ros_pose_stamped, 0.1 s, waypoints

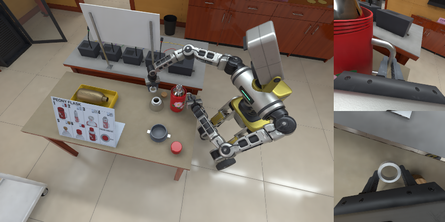R 498 -494 50, 1 0 -100, -100 7 -1, 56. L 271 -278 110, -17 -92 -34, -98 18 0, 12. Base. Camera 724 345 1089, -21 -49 -85, -93 36 2
right_pose: {position: {x: 0.4978, y: -0.4939, z: 0.0497}, orientation: {x: -0.681, y: 0.732, z: -0.003, w: 0.001}}
right_gripper: {position: 0.0564}
left_pose: {position: {x: 0.2711, y: -0.2779, z: 0.1098}, orientation: {x: 0.523, y: -0.630, z: 0.367, w: 0.441}}
left_gripper: {position: 0.0117}
base: {forward: 0.0000, left: 0.0000, turn_left: 0.000}

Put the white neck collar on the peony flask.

right_pose: {position: {x: 0.4979, y: -0.4941, z: 0.0679}, orientation: {x: -0.682, y: 0.732, z: -0.002, w: 0.000}}
right_gripper: {position: 0.0420}
left_pose: {position: {x: 0.2707, y: -0.2782, z: 0.1098}, orientation: {x: 0.523, y: -0.630, z: 0.368, w: 0.441}}
left_gripper: {position: 0.0000}
